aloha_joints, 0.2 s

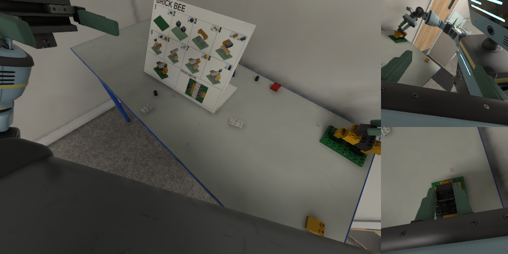R joints 109 78 -79 86 -57 64 -61, 556 -438 108, 33 57 -75, 86 -51 -1, 30. L joints 68 52 2 118 -36 78 -18, 377 223 361, -16 -98 -7, -94 13 33, 110. Torso joints 314. Base. Camera 210 18 450, 52 14 -84, 26 -97 0
[1.188, 0.907, 0.030, 2.056, -0.627, 1.364, -0.321, 1.00, 1.906, 1.354, -1.374, 1.498, -0.997, 1.111, -1.060, 0.28, 0.314, 0.000, 0.000, 0.000]

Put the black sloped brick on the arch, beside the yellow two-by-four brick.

[1.188, 0.906, 0.030, 2.056, -0.626, 1.364, -0.321, 1.00, 1.903, 1.356, -1.375, 1.503, -1.000, 1.102, -1.058, 0.00, 0.314, 0.000, 0.000, 0.000]
